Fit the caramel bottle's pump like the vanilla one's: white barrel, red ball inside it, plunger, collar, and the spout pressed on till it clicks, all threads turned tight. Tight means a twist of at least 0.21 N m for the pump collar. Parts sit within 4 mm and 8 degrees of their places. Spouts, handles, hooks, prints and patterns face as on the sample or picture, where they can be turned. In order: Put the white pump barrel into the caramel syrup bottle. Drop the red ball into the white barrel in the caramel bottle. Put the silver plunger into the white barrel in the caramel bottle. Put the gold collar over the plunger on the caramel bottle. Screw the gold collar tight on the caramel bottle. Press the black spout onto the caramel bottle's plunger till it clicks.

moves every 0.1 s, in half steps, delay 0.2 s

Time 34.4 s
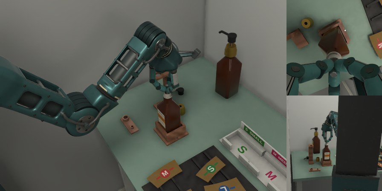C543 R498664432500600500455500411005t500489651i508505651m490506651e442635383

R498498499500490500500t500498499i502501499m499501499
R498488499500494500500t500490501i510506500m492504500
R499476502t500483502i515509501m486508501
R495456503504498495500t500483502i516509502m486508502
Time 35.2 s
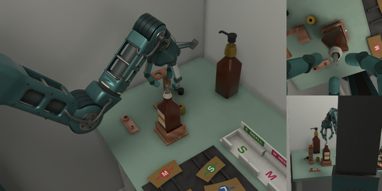C543 R497656433504600503463504407043t500470652i526515652m474515653e442635383

R402490531518482484500
R401506533514480489500
R405520531512482492500
R419534527509484495500
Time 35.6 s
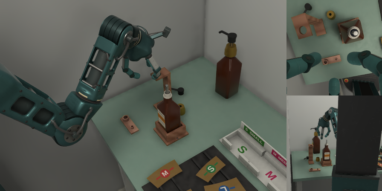C543 R480649438516597519474522406046t500469652i527516652m473516653e430641379

R435542519507488495500
R460540511505492497500
R483530505
R496516502
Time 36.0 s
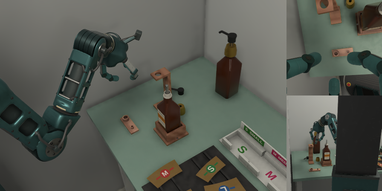C543 R462656444519594528488530405046t500469652i527516652m473516653e415646370

R502506501500498500500
R502502501
R500500500500500500500
hold
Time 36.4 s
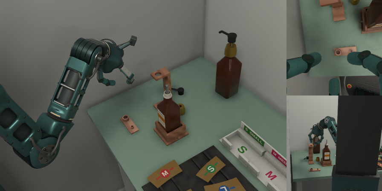C543 R461659445519594529489531406046t500469652i527516652m473516653e414647368

hold
hold
B506500500
B517500500
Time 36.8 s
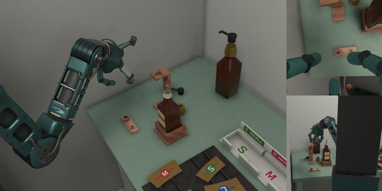C543 R461659445519594529489531406046t500469652i527516652m473516653e414647368

B530500500
B541500500
R512504502 B550500500
B558500500
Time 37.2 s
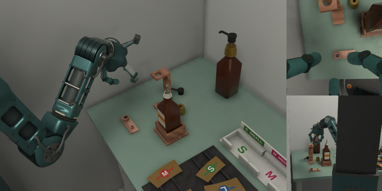C543 R466659446519594529489531406046t500469652i527516652m473516653e420647370

B564500500
B567500500
B568500500
B567500500
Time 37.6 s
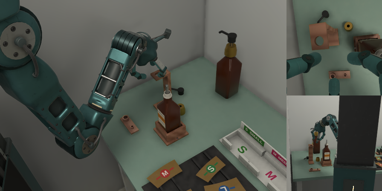C543 R490659450519594529489531406046t500469652i527516652m473516653e443647374

B563500500
B556500499
B548500499
B538500500
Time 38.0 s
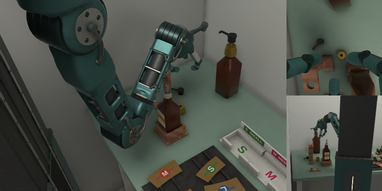C543 R521660456518594529489531406046t500469652i527516652m473516653e476647381

B527500500
B514500500
hold
hold
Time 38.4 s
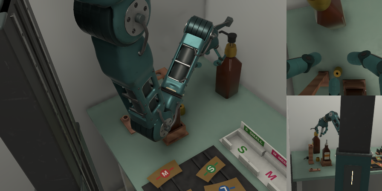C543 R535660459518594529489531406046t500469652i527516652m473516653e487647383

hold
hold
hold
hold
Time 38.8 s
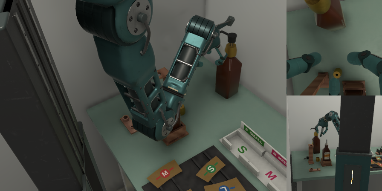C543 R534659459519594529489531406046t500469652i527516652m473516653e487647383

hold
hold
hold
R494490495498494499500
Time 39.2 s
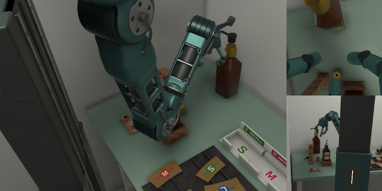C543 R535659459518594529489531406046t500469652i527516652m473516653e488647383

R487486487497488497500
R467502473494472495500
R448526460491452492500
R436552455487432487500
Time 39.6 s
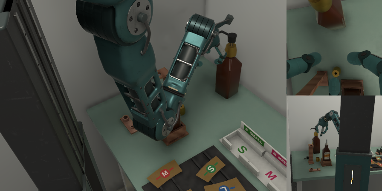C543 R533658457518594528495530405046t500469652i527516652m473516653e487647382

R433570461485418483500
R440588479484406485500
R449596500482400488500
R464600519478402495500
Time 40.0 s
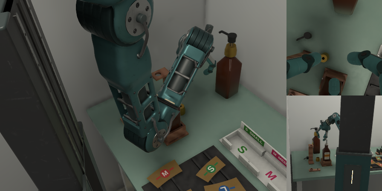C543 R521667450515595528538521410046t500469652i527516652m473516653e481648375

R473600533476406504500
R482592535476422511500
R485580531476436517500
R489560520480458518500
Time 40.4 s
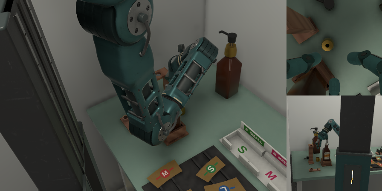C543 R512688452502598519588507454047t500469652i527516652m473516653e487647382

R492538509487476513500
R497520500492490506500
hold
hold
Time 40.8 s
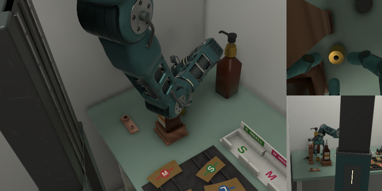C543 R509702456486599503598514486047t500469652i527516652m473516653e497641398

R500500500
Rm501500500
R502508501t500501500i499500500
R502516501
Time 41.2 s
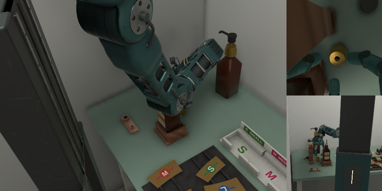C543 R509702456486599502598514486046t500469652i527516652m473516653e497641399

R502530501
R502540501
R502540501
R502534501
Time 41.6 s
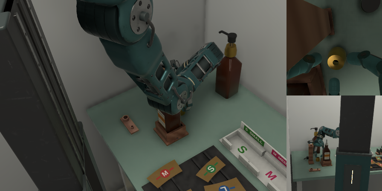C543 R509707456486599502598514486045t500470652i527515652m473515653e498641399

R500526500
R500520500
R500510500
R500504500
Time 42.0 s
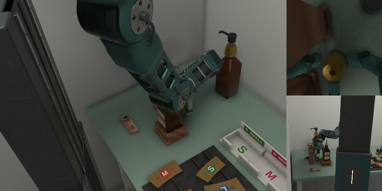C543 R510714456486599502598514486045t500470652i527515652m473515653e499640401

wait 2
Rt500502500i498499500m502499500
Rt500505500i496498500m504497500
Ri496498500
Rt500505500i496498500m505497500
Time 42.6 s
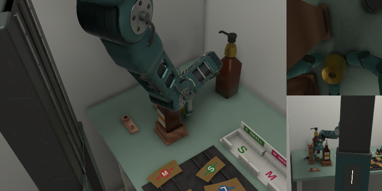C543 R510715457486599502598514486041t500472652i525515652m475514653e499640401

Rt500505500i496498500m505497500
Rt500500499i496497500m501500500
Rt500503499i496498498m504498498
Rt500506497i492496496m509495496
Rt500507498
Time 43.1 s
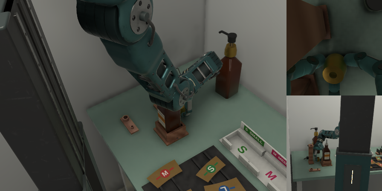C543 R510714457486599502598514486035t500475653i522513653m478513653e499640401

R508498499
R518496500
R524498499
R524502499
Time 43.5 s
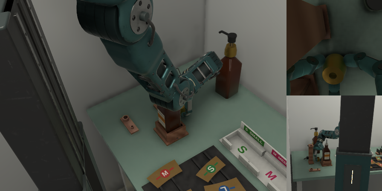C543 R511714456486599502598514486033t500476652i522512652m478513653e500640402

R516502500
hold
hold
hold
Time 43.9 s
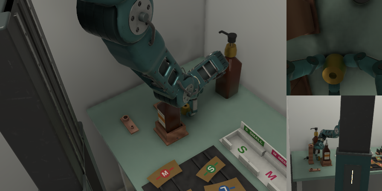C543 R515714456486599502598514486033t500476652i522512652m478513653e502638403

Rt500503499i496498499m504497498
Rt500501500i499500500m501500500
Rt500499500i501500500m499500500
Rt500498500i501501500m499501500
